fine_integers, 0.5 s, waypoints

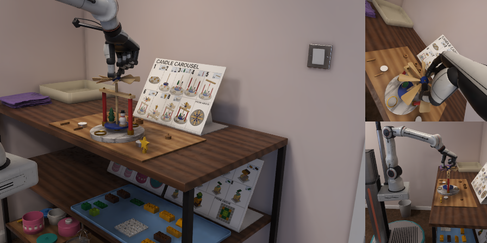R 566 -104 230, 2 0 -100, 96 29 2, 13, tips 24 41 155, 26 86 157, 9 64 89, -14 61 80, -31 59 73. Base. Camera -521 -1034 456, 83 49 -27, 51 -86 3
56551,-10375,22992,18632,25094,231,1277,2378,4111,15496,2561,8614,15716,933,6420,8916,-1417,6098,8025,-3125,5896,7271,0,0,0

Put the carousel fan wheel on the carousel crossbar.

56535,-10491,22147,18619,25083,221,0,2523,5032,15147,2671,7763,15325,930,6402,8985,-1442,6132,8003,-3077,5894,7267,4,10,0
